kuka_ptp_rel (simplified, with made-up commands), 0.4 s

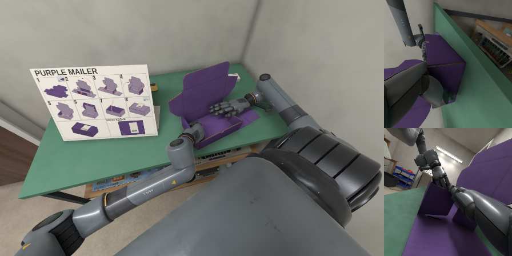R joints -12 52 18 81 123 -96 -82, 368 -428 2, 2 56 -83, 36 77 53, 27, tips 56 104 74, 33 142 97, 6 153 102, -22 144 97. L joints 41 12 -85 103 -9 -56 2, 402 -229 27, 75 -7 -66, 10 99 1, 5, tips 16 -34 122, 24 -55 122, 6 -56 122, -14 -59 120. Torso joints 664. Base. Head -35 55. Camera 106 -36 559, 47 -33 -82, -57 -82 0

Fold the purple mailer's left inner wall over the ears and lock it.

R: PTP_REL {A1 -3.12, A2 1.45, A3 3.41, A4 6.01, A5 2.28, A6 0.72, A7 4.29}
R: GRIP(29.4)
R: SET_thumb({thumb_x 1.4, thumb_y 0.1, thumb_z 0.0})
L: PTP_REL {A1 0.37, A2 0.83, A3 0.46, A4 2.44, A5 0.74, A6 -1.37, A7 -0.69}
L: GRIP(0.1)
SET_base({forward -0.2, left 0.0, turn_left -0.06})
